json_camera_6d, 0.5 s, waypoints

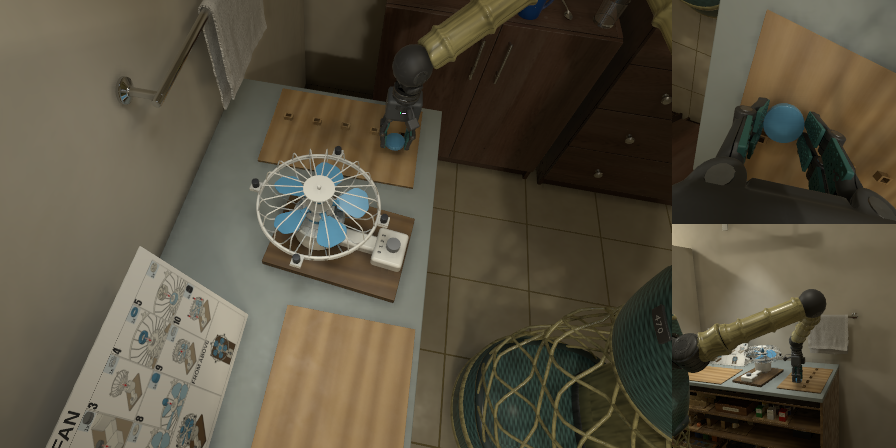R 155 -224 1160, -4 50 87, -99 -11 1, 49. Base. Camera 939, 4 -50 -86
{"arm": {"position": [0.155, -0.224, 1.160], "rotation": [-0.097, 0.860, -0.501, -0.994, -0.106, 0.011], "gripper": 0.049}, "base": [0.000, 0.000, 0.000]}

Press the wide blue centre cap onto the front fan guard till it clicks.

{"arm": {"position": [0.129, -0.232, 1.047], "rotation": [-0.083, 0.860, -0.504, -0.996, -0.092, 0.007], "gripper": 0.039}, "base": [0.000, 0.000, 0.000]}
